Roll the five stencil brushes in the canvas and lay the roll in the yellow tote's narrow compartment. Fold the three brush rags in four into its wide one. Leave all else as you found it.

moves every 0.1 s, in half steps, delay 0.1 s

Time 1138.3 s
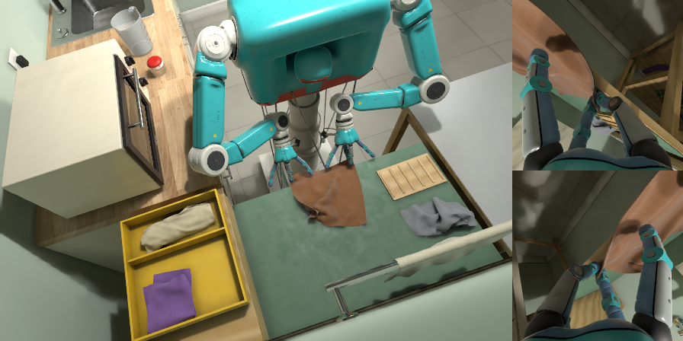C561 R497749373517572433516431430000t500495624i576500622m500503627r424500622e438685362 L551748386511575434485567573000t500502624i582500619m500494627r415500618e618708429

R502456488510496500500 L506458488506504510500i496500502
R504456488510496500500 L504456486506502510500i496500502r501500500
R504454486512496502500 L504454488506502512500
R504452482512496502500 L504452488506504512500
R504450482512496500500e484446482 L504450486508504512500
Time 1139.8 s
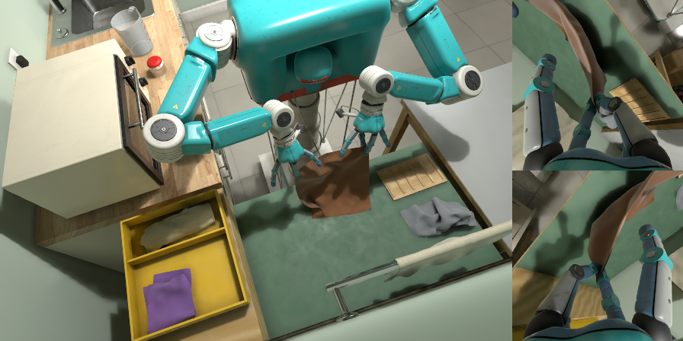C561 R503706354518592466533462414000t500496623i576500622m500503627r424500622e425637353 L555705374494590458469538587000t500501624i576500622m500494627r420500621e625681406

R521436456510474506500 L498434504514476506500e499426458
R525438454510472506500 L498438506512476506500e498426464
R529446456510472504500 L498446506512476506500e500436472
R530456460508472504500 L498456508512476506500e496442478
R528470464506470504500 L496470508510476506500e502456486
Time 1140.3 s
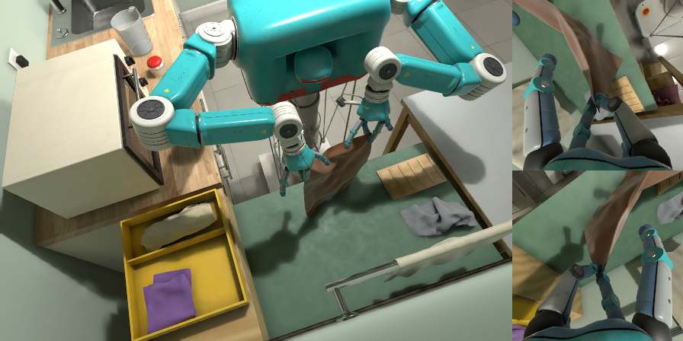C561 R509690342520596481555473421000t500496623i576500622m500503627r424500622e428627353 L555689375496595468449525582000t500501624i576500622m500494627r420500621e624663396

R528480468504468504500 L496480510508476506500e500462490
R528488474504468504500 L494486510506474506500e500466492
R528492478502470504500 L490490512506474506500e498466492
R530492480500470504500 L488492512506476508500e500466494
R530492482500472504500 L486494512504476508500e500468494
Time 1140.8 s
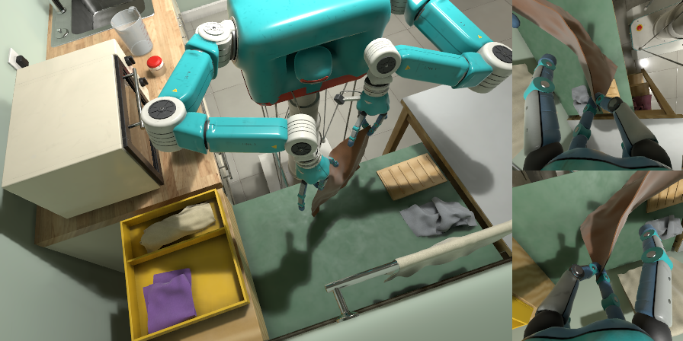C561 R517687334520597491577478440000t500496623i576500622m500503627r424500622e437628351 L553685377498597475429516569000t500501624i576500622m500494627r420500621e624652394

R530494484500474502500 L486494514504478506500e492466492
R530494488502474502500 L484492514504480504500e494466492
R530494488502476502500 L484494514504480506500e492468494
R530494490500478502500 L486496516504482506500e488484494
R528498492500478502500 L486496516504482504500e484498492
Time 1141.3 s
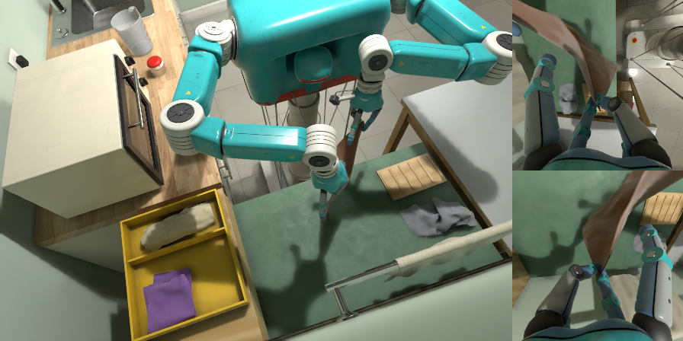C561 R526686330519598497590481460000t500496623i576500622m500503627r424500622e447630349 L549685381497597478416510553000t500501624i576500622m500494627r420500621e622645392

R526496494500480502500 L484496514504484504500e484500492
R516496498500488502500 L490496508502490504500
hold
hold
hold
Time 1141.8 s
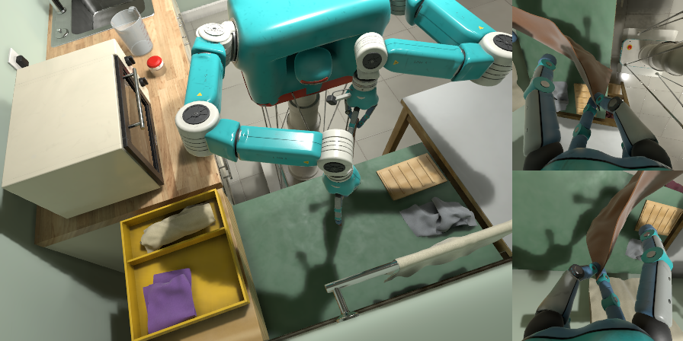C561 R531685329518598500594483471000t500496623i576500622m500503627r424500622e451631349 L547684383497598480411506545000t500501624i576500622m500494627r420500621e620644391

hold
hold
L500498502
hold
hold
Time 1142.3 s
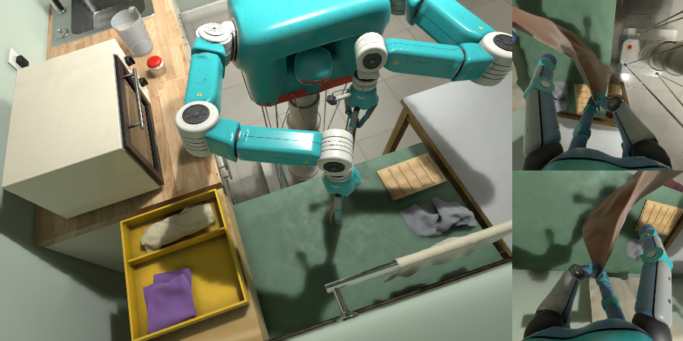C561 R531686329518598500594483471000t500496623i576500622m500503627r424500622e451631349 L547684383497598480411506545000t500501624i576500622m500494627r420500621e620645391

hold
hold
hold
hold
hold
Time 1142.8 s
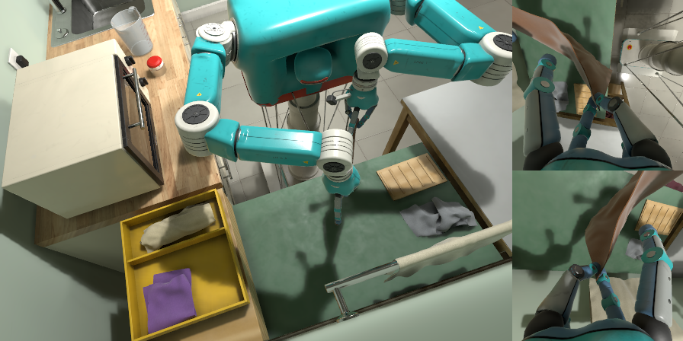C561 R531686329518598500594483471000t500496623i576500622m500503627r424500622e451631349 L547684383497598480411506545000t500501624i576500622m500494627r420500621e620645391

hold
hold
hold
hold
hold
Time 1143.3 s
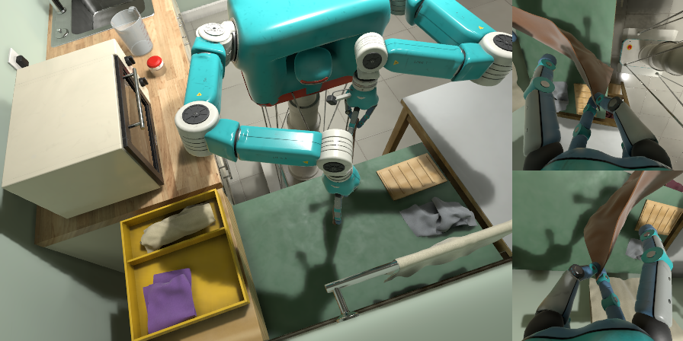C561 R531686329518598500594483471000t500496623i576500622m500503627r424500622e451631349 L547684383497598480411506545000t500501624i576500622m500494627r420500621e620645391

hold
hold
hold
hold
hold
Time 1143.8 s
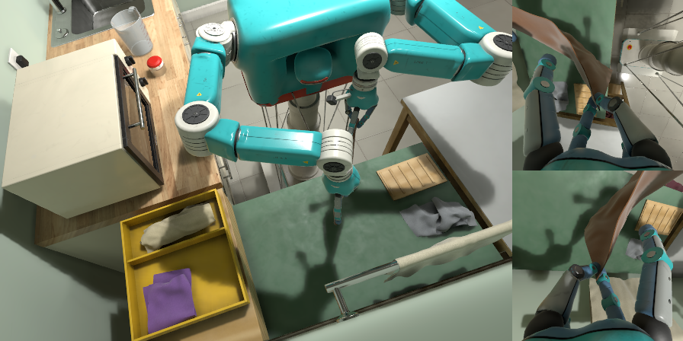C561 R531686329518598500594483471000t500496623i576500622m500503627r424500622e451631349 L547684383497598480411506545000t500501624i576500622m500494627r420500621e620645391

hold
hold
hold
R502498498500492502500 L488498502500498502500
R506498494500484502500 L476498504500494504500
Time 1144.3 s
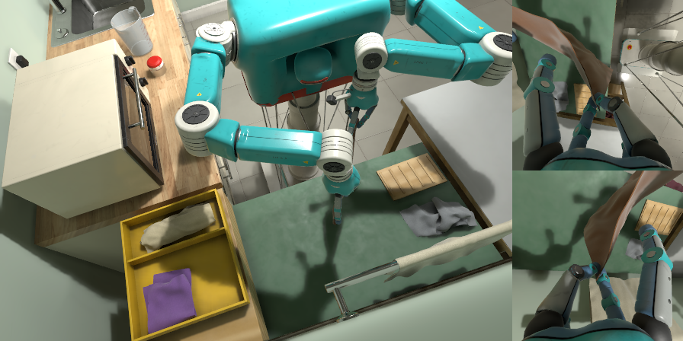C561 R531686329518598500594483472000t500496623i576500622m500503627r424500622e452631349 L546684383496598480411506545000t500501624i576500622m500494627r420500620e619645391

R508496494500482504500 L472498504500494506500
R508498494500482504500 L472498502500494506500
R510498494500480504500 L470498502500494506500
R510498496500478506500 L466498500500494506500
R508498496500476506500 L464500500500494508500
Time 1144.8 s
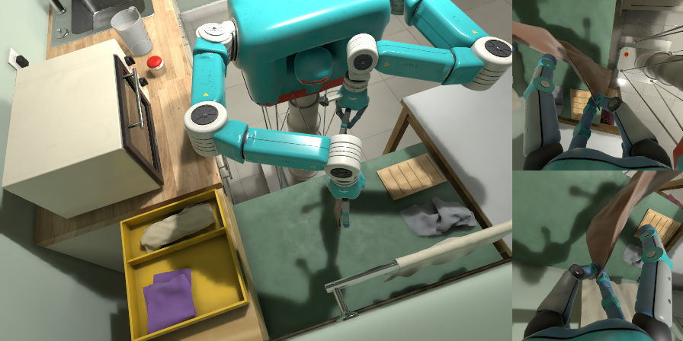C561 R533686327514599504599487489000t500496623i576500622m500503627r424500622e458632349 L538685383492598480408501539000t500501624i576500622m500494628r420500620e613646388

R510500498500474506500e530498502 L460500498500492508500
R512502498500474506500e530496504 L452504493498488508500
R510506500498472508500 L446508493496488508500e450532489
R510512502498470508500 L452512495496486508500e444588497
R512514502498472508500 L464514496496486508500e446608509
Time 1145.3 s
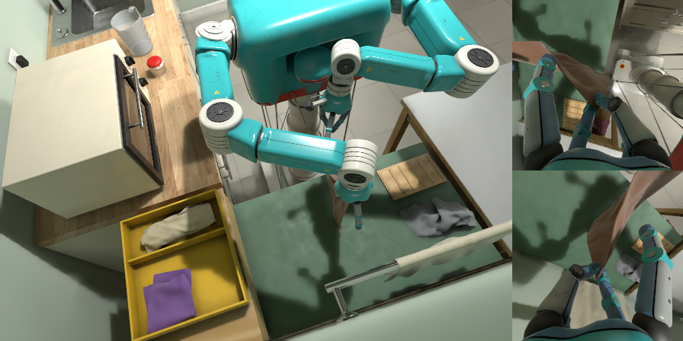C561 R535688326506600506599493515000t500496623i576500622m500503627r424500622e466632350 L526686381487596477405495531000t500501624i576500622m500494628r420500620e601655386

R510520502498484506500 L482522498496490510500e476580516
R508526504500494502500 L498530502496496510500
R506534504 L508534504498500508500
R508534504500500498500 L512534504498500508500
R510530504500500494500 L514532506
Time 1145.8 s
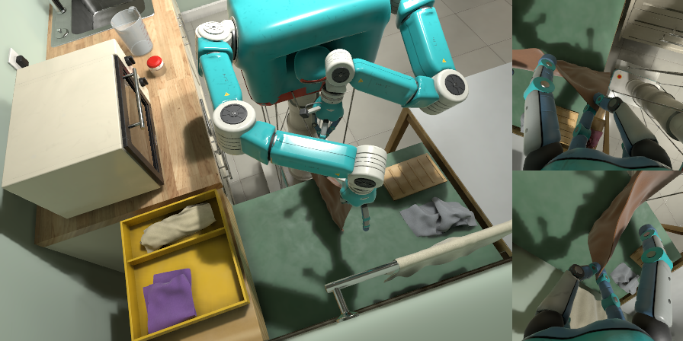C561 R538695326502600506597496526000t500496623i576500622m500503627r424500622e470637351 L523694381480595474404487525000t500501624i576500622m500494628r420500620e602670390

R514526506502500490500 L514528508
R518524508502500490500 L518524506
R520520506502500490500 L522520508
R524518508502500490500 L524518508
R524516508502500490500 L524516508
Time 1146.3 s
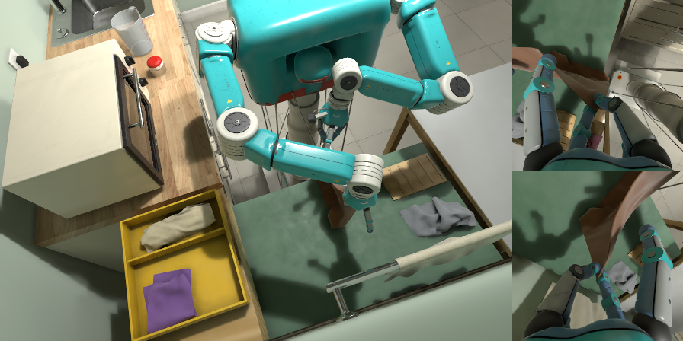C561 R543703328510599508596488525000t500496623i576500622m500503627r424500622e471643351 L528702382479594473404486525000t500501624i576500622m500494628r419500620e608675394

R524514508502500492500 L526514508
R524512508502500492500 L526514508
R524510508502500492500 L526512508
R522508508500500494500 L522508508
R514504506500500496500 L514504506
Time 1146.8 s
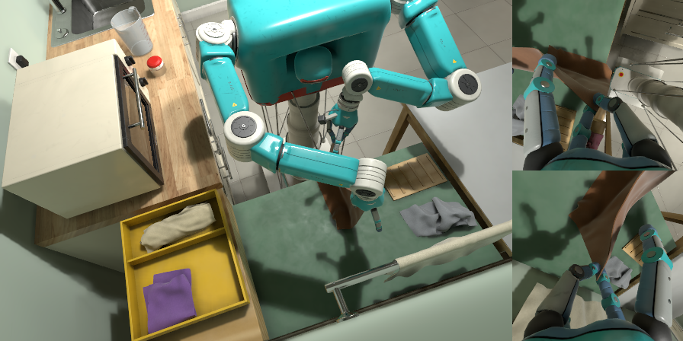C561 R550707329518598511595480525000t500496623i576500622m500503627r424500622e475647352 L535706384479594473404486525000t500501624i576500622m500494628r419500620e616678399

hold
hold
hold
hold
hold
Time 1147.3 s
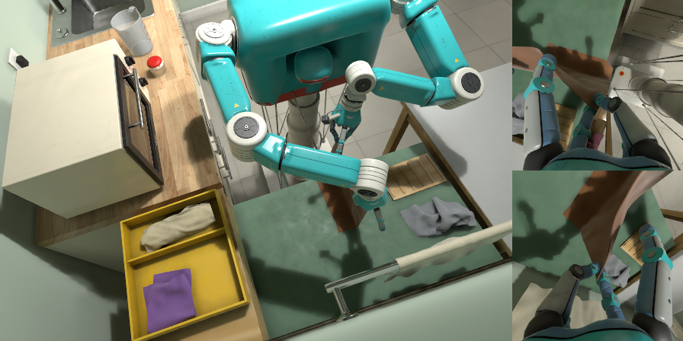C561 R551708330519598511595479525000t500496623i576500622m500503627r424500622e475647352 L536707384479594473404486525000t500501624i576500622m500494628r419500620e617678399

hold
hold
hold
hold
R506504504500500498500 L506504504500500498500
R512510506502500494500 L512510506
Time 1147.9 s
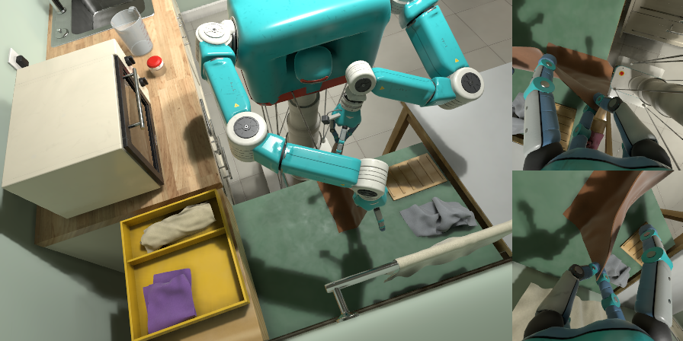C561 R551708330519598510594479525000t500496623i576500622m500503627r424500622e475648352 L536707384479594473404486525000t500501624i576500622m500494628r419500620e617678399

R516512506502500494500 L516512508500500498500
R516512506502500494500 L516512508500500498500
R516512506500500492500 L516514506500500496500e516498506
R516514506500500492500 L516514506
R516514506502500492500 L516514506502500498500
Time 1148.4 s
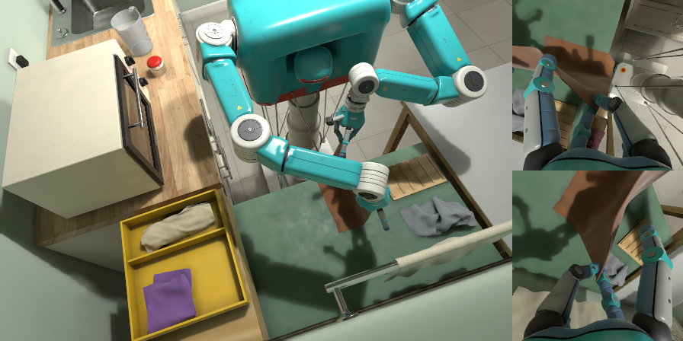C561 R556712331525596512593473525000t500496623i576500622m500503627r424500622e477652353 L541711386482595474404489525000t500501624i576500622m500494628r419500620e621679402

R518514508502500492500 L518514508502500496500
R520514508502500490500 L520516510
R520516508502500490500 L522518508500500496500
R522518508502500490500e512514506 L524518508502500496500
R524518508502500490500 L524518510502500496500
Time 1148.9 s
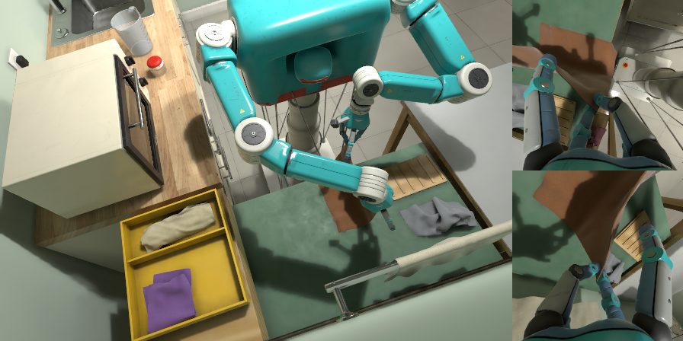C561 R561717333533593514590464524000t500496623i576500622m500503627r424500622e479657355 L547716387485596475404491525000t500501624i576500622m500494628r419500620e626680406

R528518510502500490500 L528518512502500494500
R532520512502500490500 L530518512502500492500
R528520510502500490500 L528520512500500492500
R520520508502500490500 L522520510500500492500
R502522504502500492500 L502522504502500492500
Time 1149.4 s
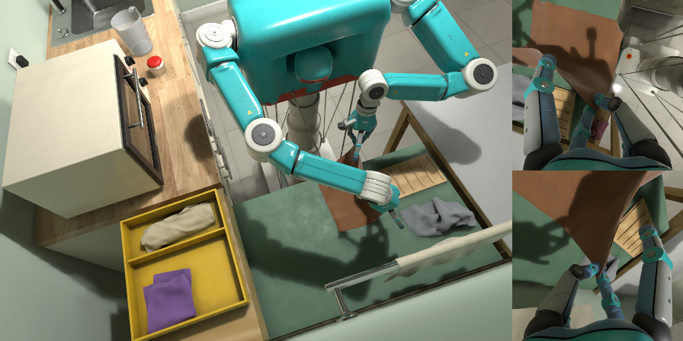C561 R569724335542589517587456523000t500496623i576500622m500503627r424500622e484662358 L554722390491597476403497525000t500501624i576500622m500494628r419500620e631682411

R484522500 L482522500502498492500
R470516494 L470516496502496494500
R466506492500500502500 L466508494502492496500
R464502494500500504500 L464502492502488498500e456508477
R462500494498500504500 L462500490500488500500e458506478
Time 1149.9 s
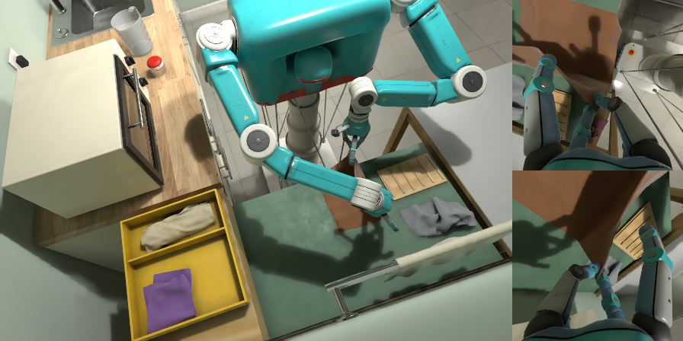C561 R564728334543589517586454523000t500496623i576500622m500503627r424500622e477665356 L549727389497598478402502521000t500501624i576500622m500494628r418500620e621685406

R462502492498500504500 L462502492500490500500
R466504492498500506500 L466504494500490500500
R470506494498500508500 L468506494500488502500
R470508494498500508500e488492494 L470510494500488502500e468526506
R472512494498500508500 L472512494500490502500e468534514
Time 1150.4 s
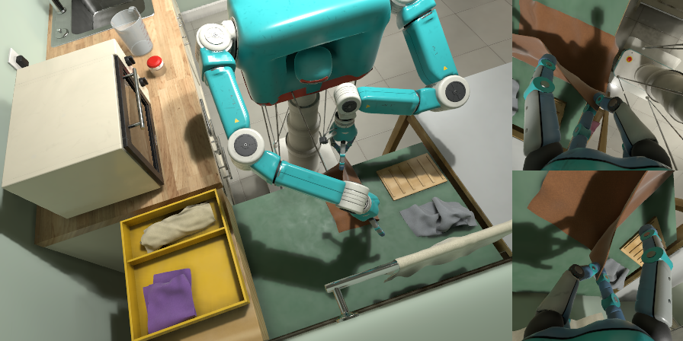C561 R553731331537592515589460523000t500496623i576500622m500503627r424500622e470664354 L538729386499598478400501509000t500501624i576500622m500494628r418500620e610689403

R474512494498500508500 L474514496500490502500e470534516
R476512496498500508500 L476514496500490502500e474528514
R478512496498500506500 L478512496500492502500e476522512
R482512498500500506500 L482512498498494502500e480516508
R482514498500500504500 L482514498498496502500e484512506
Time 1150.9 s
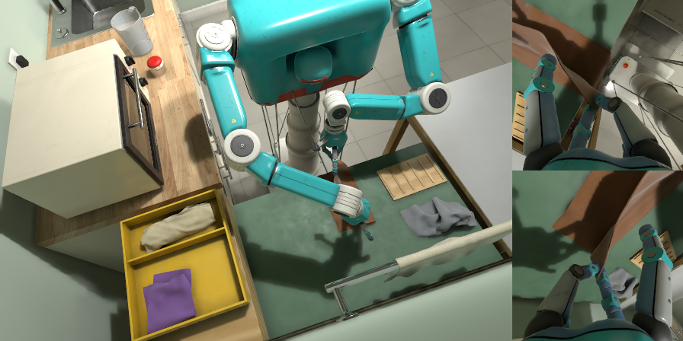C561 R547735330532594514591466524000t500496623i576500622m500503627r424500622e468665353 L532733385499598479400499501000t500501624i576500622m500494628r418500619e603696407

R484514498498500502500 L484514498e484510504
R484514496498500502500 L484514498500498500500
R486512498 L486514498500496500500
R490512498500500502500 L488514498
R494506500
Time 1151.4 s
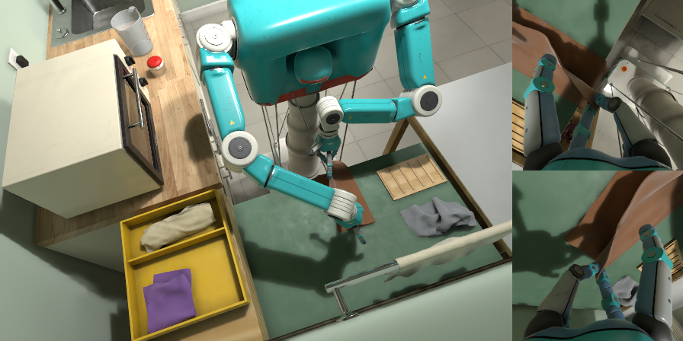C561 R543739329529595513592468524000t500496623i576500622m500503627r424500622e466667354 L528738384499598478400498498000t500501624i576500622m500494628r418500619e599699408

R498500502500500502500 L498500500
hold
hold
hold
R494502500 L496502502
R490506498 L490506500500498500500
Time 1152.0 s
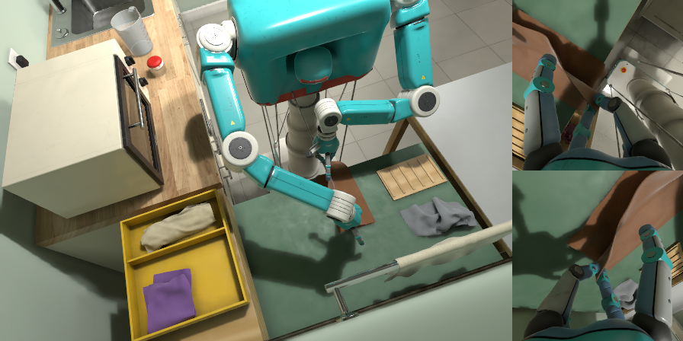C561 R543740329528595513592469524000t500496623i576500622m500503627r424500622e466667354 L527739383499598478400498498000t500501624i576500622m500494628r418500619e598699408

R486510498 L486510500
R486512498498500502500 L484514500
R486516498 L486516500500498502500e486514512
R488516496500500502500 L488516500e486518518
R490516496500500502500 L488518502500498500500e486518518
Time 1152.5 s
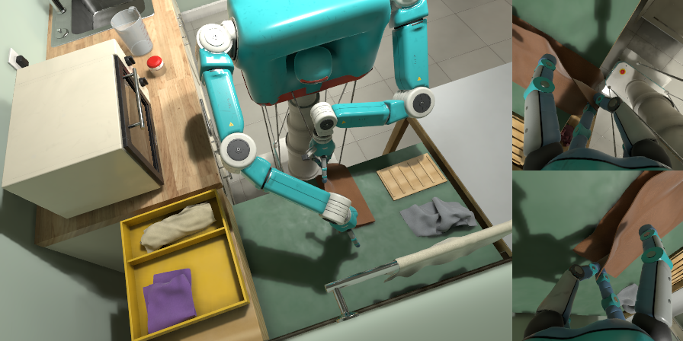C561 R539745327527595513592470524000t500496623i576500622m500503627r424500622e465669354 L524744383498598478400497496000t500501624i576500622m500494628r418500619e595702410

R492516498498500504500 L490518502500498500500e486518518
R492516500 L494514502e490518518
R496512500 L494510502e492514518
R498506500 L496506502500498500500
hold
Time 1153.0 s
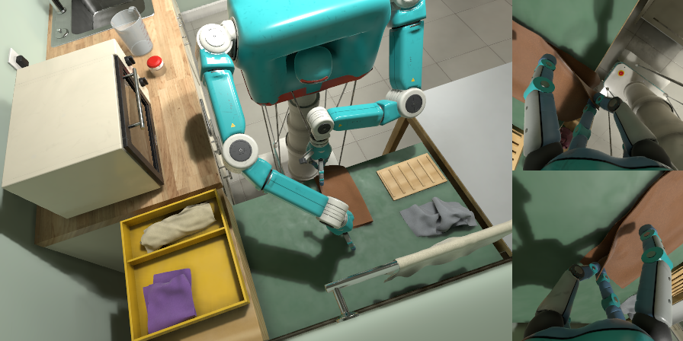C561 R537749327525596512593472524000t500496623i576500622m500503627r424500622e466671355 L522748383499598479400497495000t500501624i576500622m500494628r418500619e592705414

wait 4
R500496500
hold
hold
R500496502
hold
hold
hold
Rt500517488i501500500m500468478r499500500 Lt500482487i501500500m500533477r497500498
Rt500507494i508500496m500483489r492500496 Lt500495494i508500496m500518487r493500495
Rt500491499i512500493m500505496r486500492 Lt500511499i513500492m500497494r488500491
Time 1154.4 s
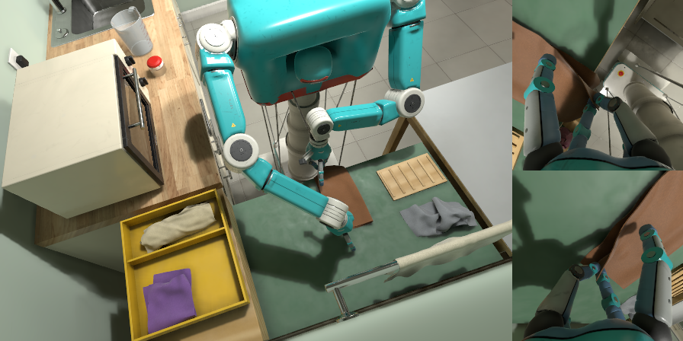C561 R537749327526596512593472524000t500496623i579500620m500503627r421500620e466671355 L522748383499598479400497495000t500502623i579500620m500494627r416500618e592705414

Rt500484500i514500491m500517498r481500488 Lt500516500i517500489m500486496
Rt500482501i513500491m500522498r487500491 Lt500520501i514500490m500484496r492500494
Rt500486501i511500492m500519498r491500493 Lt500515501i510500493m500485499
Rt500495500i506500495m500509498 Lt500507500m500492500r497500497
Rt500501500i503500497m500501499 Lt500501500m500498501r497500497
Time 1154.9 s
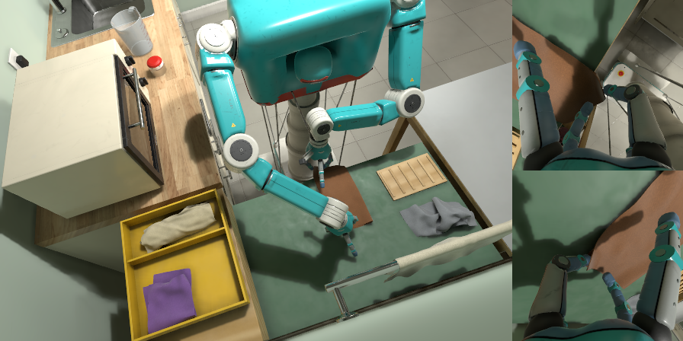C561 R537749326526596512593472524032t500477623i595500610m500522623r405500609e466671355 L522748383499598479400497494030t500522623i595500610m500479622r406500611e592705414

Rt500502500i501500499
hold
Lt500499500
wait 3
R496496500 L498498500
R490498498 L492500500e490506506
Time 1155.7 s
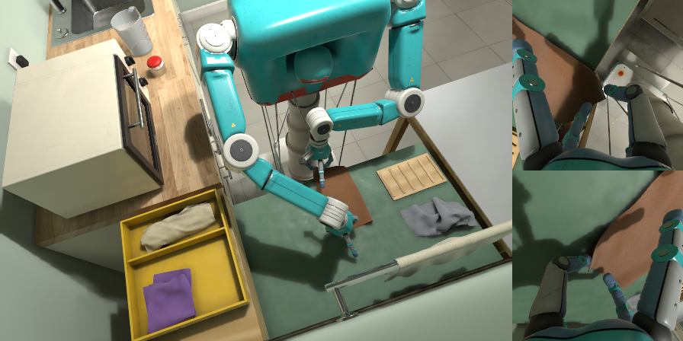C561 R537749326526596512593472524029t500479623i596500608m500521623r404500609e466671355 L522748383499598479400497494028t500521623i596500609m500479623r407500611e591705414

R486500498 L486502498e482510510
R484500498 L484502498e480512512
R484500498 L484502498e480510512
R484500498 L484502498e480508510
R486494498 L486498500e482508510
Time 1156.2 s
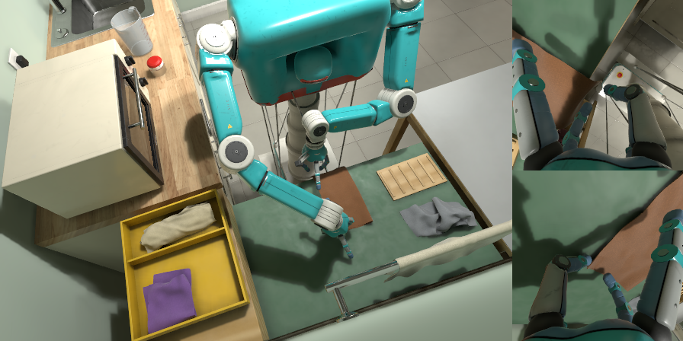C561 R533749325526596512593472525029t500479623i596500608m500521623r404500609e462671354 L517749382499598479400497494028t500521623i596500609m500479623r407500611e586708417

R492482500 L492486504e486506510
R498472500 L496474506e490504506
R498470500 L496470506
R498470502 L496470508
R498470500 L494470508
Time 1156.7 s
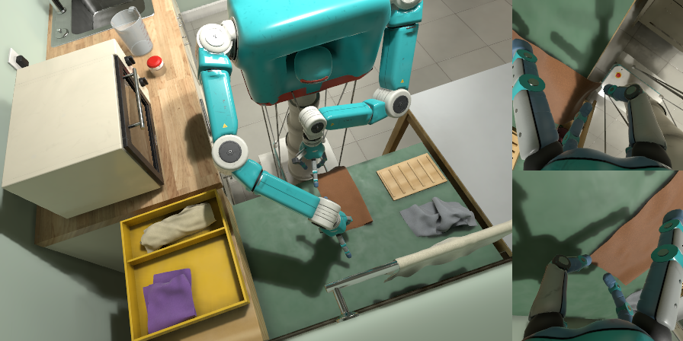C561 R532743325526596512593472524029t500479623i596500608m500521623r404500609e459668353 L516743383499598479400497494028t500521623i596500609m500479623r407500611e583709418

R496472500 L494470508
R498470502 L496470506
R498474502 L496476506
R498486500 L498486504
R500494502
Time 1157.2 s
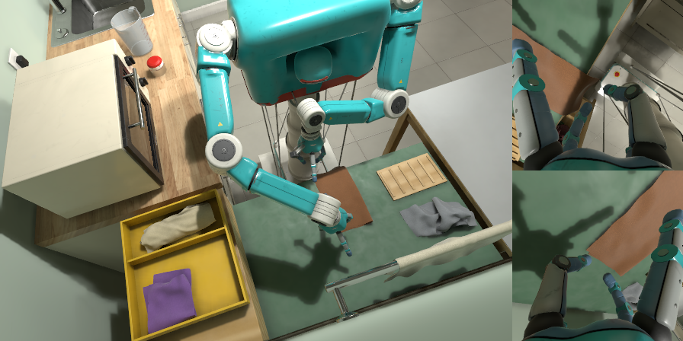C561 R531738325526596512593472524029t500479623i596500608m500521623r404500609e457664352 L515737384499598479400497494028t500521623i596500609m500479623r407500611e581708417

hold
hold
R496492506500508500500t500493500m500507500 L518492506500506500500
R492488508498516502500t500485500m500516500 L538484510500512498500
R490486510498520502500t500477500m500523500e480482494 L548482513502514498500
R490486512498522502500t500473500m500528500 L548482513502514498500
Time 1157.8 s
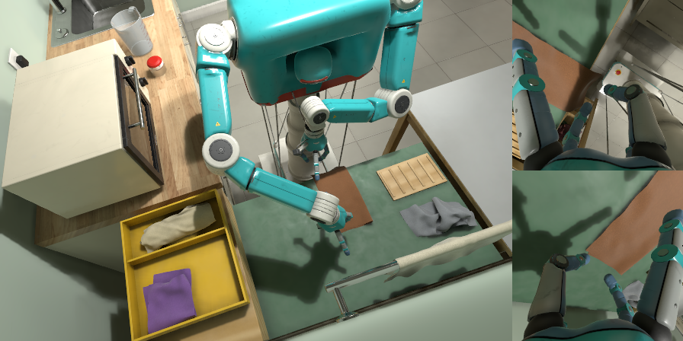C561 R530736326526596509595473515053t500466623i596500608m500533623r404500609e454662351 L522735386498598479400498502028t500521623i596500609m500479623r407500611e588708417

R490486512498522502500t500474500m500527500 L546482513502514498500e546494499
R492486514498522500500 L546482515502516498500e548492499
R492486516498524500500 L550480513502516496500e548494501
R490488520498524502500 L550482513502516496500e548494505
R492488520498526502500 L550482513502518498500e550492507
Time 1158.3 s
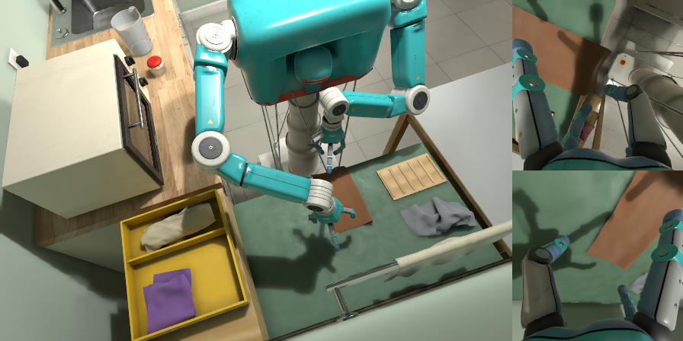C561 R528733329526597501597474496105t500441624i596500608m500558623r404500609e448658350 L534731389497598481401500515028t500521623i596500609m500479623r407500611e601707417

R494490522498528502500 L552484515504518498500e552488507
R492490524498528500500 L552486513504518496500e560478499
R494492526496530498500 L552488513502520496500e568464491
R494494530496532496500 L554488513502522496500e576450487
R496494536498532494500 L554488511502524496500e578438485
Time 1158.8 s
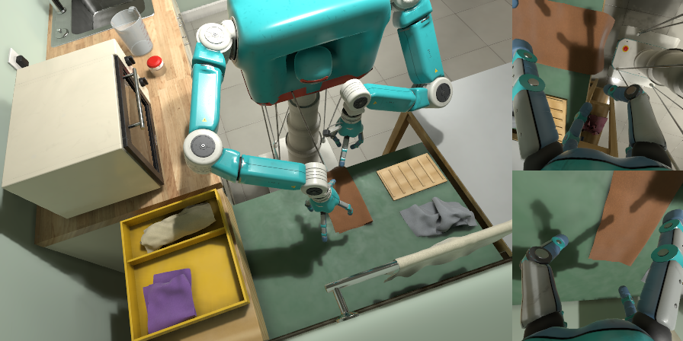C561 R526731335525596491592474471106t500440623i596500608m500559623r404500609e444656350 L548728392496599484406502534028t500521623i596500609m500479623r407500611e619698416

R496494540498534494500 L554488511504524498500e574438493
R496494542496534494500 L554488513504526498500e564452509
R499494544496536494500 L552490513504526496500e556464521
R501496548496536494500 L552490513504526496500
R501496550496536494500 L552492511504526496500
